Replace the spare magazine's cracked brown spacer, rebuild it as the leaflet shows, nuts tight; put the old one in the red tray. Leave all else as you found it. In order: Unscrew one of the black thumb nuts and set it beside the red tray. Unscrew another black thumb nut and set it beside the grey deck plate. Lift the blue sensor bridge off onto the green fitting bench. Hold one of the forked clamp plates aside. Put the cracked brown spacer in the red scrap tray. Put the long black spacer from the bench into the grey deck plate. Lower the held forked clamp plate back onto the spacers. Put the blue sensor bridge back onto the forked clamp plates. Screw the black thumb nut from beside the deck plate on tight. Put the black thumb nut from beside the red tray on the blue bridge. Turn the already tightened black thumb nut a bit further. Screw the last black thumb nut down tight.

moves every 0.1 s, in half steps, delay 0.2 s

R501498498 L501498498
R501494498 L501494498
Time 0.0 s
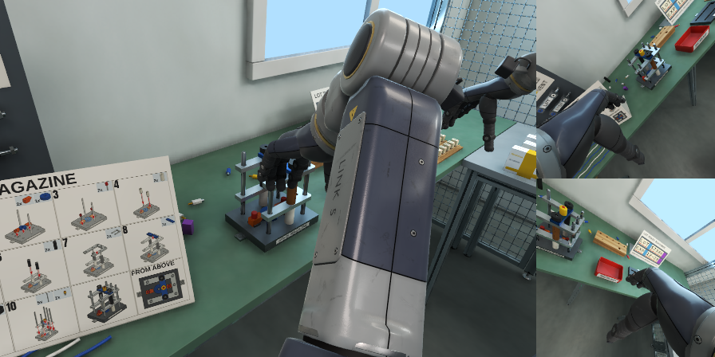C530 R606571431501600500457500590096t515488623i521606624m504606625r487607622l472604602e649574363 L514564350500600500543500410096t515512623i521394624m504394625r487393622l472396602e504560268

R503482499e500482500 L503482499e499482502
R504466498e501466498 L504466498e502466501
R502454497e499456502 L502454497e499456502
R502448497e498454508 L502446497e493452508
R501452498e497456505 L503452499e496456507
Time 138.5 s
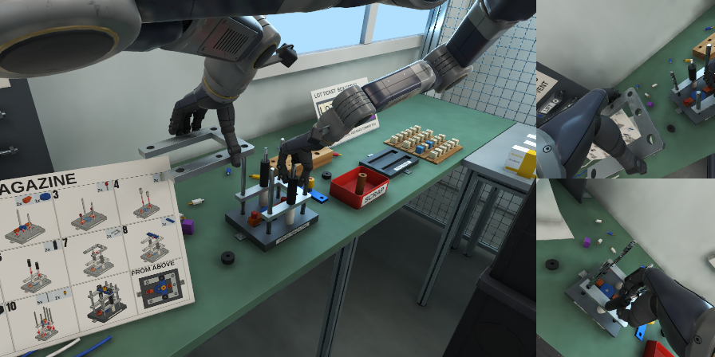C530 R518609441501600500418501558020t514529624i524565626m507563625r490543556l478541551e604545470 L476569398500600500565500424096t516523617i522383618m505384620r488384616l471391599e468498305

Rm499509500r500498507l501498507
R503498503m499504500
Rr500499503l500500503
Rr500500502l500500502
R503498503r500500502l500500502
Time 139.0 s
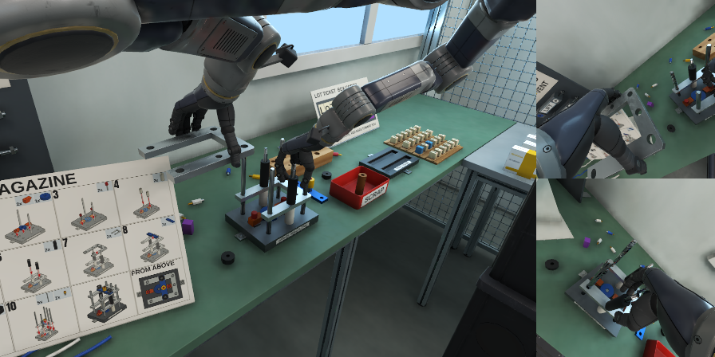C530 R518609441501600500419501558038t515521624i524574626m506574625r490541562l479539557e604546470 L476569398500600500565500424096t516523617i522383618m505384620r488384616l471391599e468498305

hold
Rr500500502
Rr500500502
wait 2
Re514514483
Re527530465
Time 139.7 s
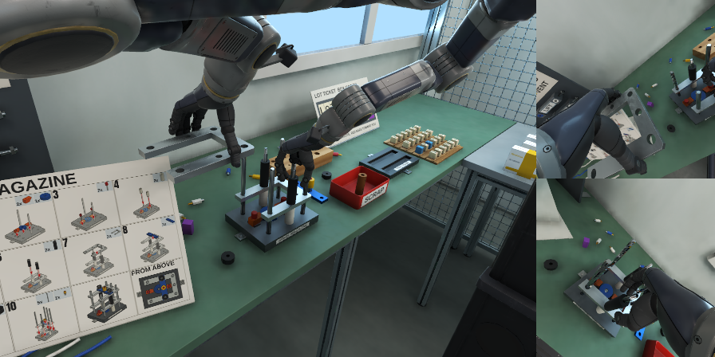C530 R518609441501600500419501558039t515520624i524574626m506574625r490541566l479539559e604545470 L476569398500600500565500424096t516523617i522383618m505384620r488384616l471391599e468498305

Re530534459
Re522526465
hold
hold
R501496501
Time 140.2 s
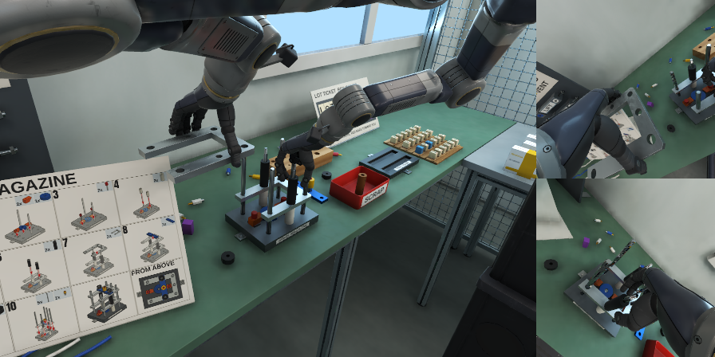C530 R518609441501600500419501558039t515520624i524574626m506574625r490541566l479539559e610552462 L476569398500600500565500424096t516523617i522383618m505384620r488384616l471391599e468498305

R501480501
R501460499
R503438497
R504422501500498500500t500497500i500503500m500503501 Lt494486504m500510502
R510424513500492500500
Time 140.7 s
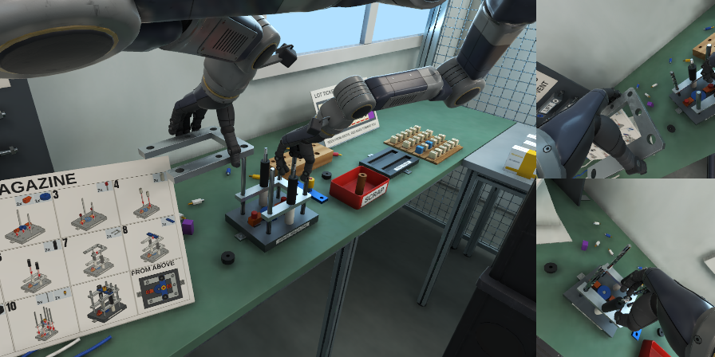C530 R518603441501600500419501558039t515520624i524574626m506574625r490541566l479539559e610552462 L476569398500600500565500424096t516523617i522383618m505384620r488384616l471391599e468498305

R514436529500484500500m500502500
R519460548499474501500
R524484563499468501500e558438555
R529494567500464500500e561428555
R530496566500464500500e556422549 L506498503
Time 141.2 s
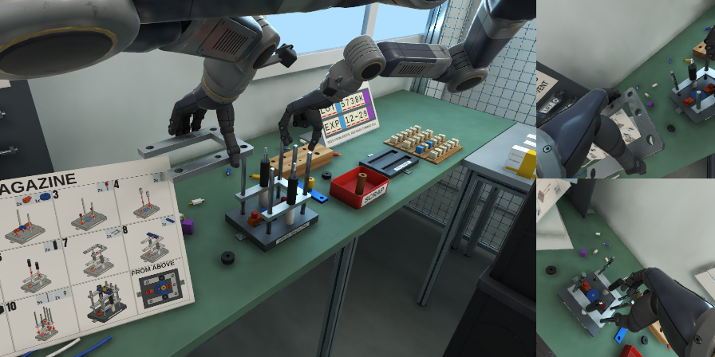C530 R521587449500600500411500545044t515517624i524577626m506576625r490541566l479539559e614545470 L476569398500600500565500424096t515523617i522383618m505384620r488384616l471391599e468498305

R529496564499464501500 L513500513
R527500563499464501500 L522504529t496487504
R523510558500464500500 L536510552
R520522550500464500500 L547516571e463570605
R516538540499464501500 L554518582500498500500e468570625
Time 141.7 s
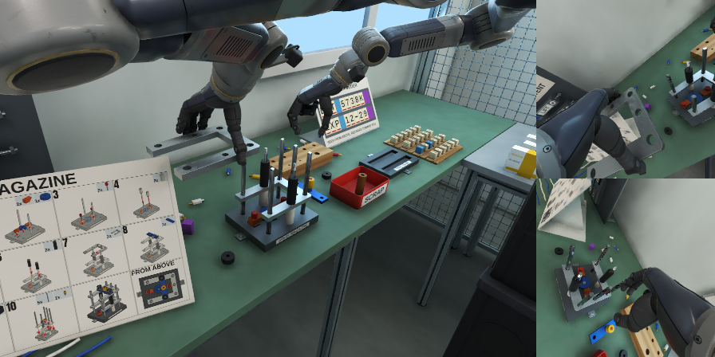C530 R528587467501600500401501511044t515517624i524577626m506576625r490541566l479539559e628523483 L479570402500600500565500424096t515523617i522383618m505384620r488384616l471391599e466502309

R514550531499464501500 L557518584e482564631
R511558526501466501500 L557518582t497486504e498558624
R510562521501466501500 L555518580501498501500e509550619
R510564516499464501500 L557516579e519542615
R510564516499464501500 L557518582e528534612
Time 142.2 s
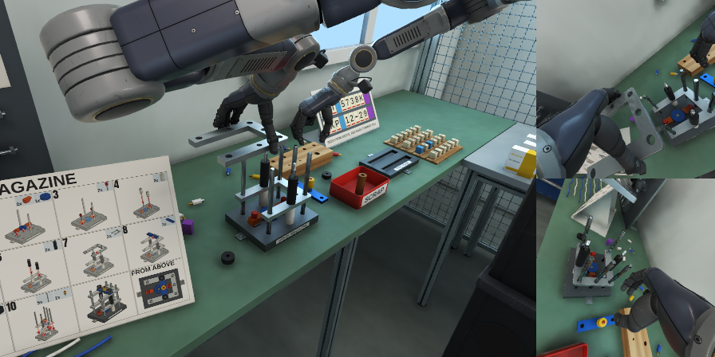C530 R532600478501600501402501478044t515517624i524577626m506576625r490541566l479539559e624509490 L493576426500600500566499425096t515523617i522383618m505384620r489384616l471391599e460520342

R510566516501462501500 L554524582500498503500e535530605
R508566517501462501500 L552532577t498487504r499507503e542526595
R510564519501464501500 L546540567501500501500e543522576
R508560517501466501500 L536546552503500503500e539518557
R505546511501474499500 L521542530
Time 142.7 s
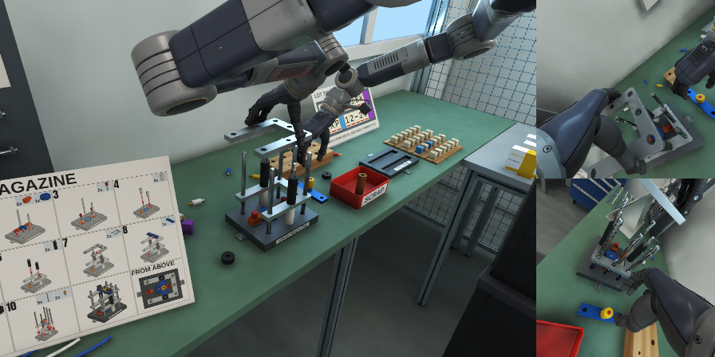C530 R534619483500600499416500446044t515517624i524577626m506576625r490541566l479539559e620529482 L509584448499600499568500426096t516523617i522383618m505384620r488384616l471391599e469530372

R504528504501484499500 L508532511503500503500
R503512500503492500500 L501514501
L501502496
hold
R501498499500500500500
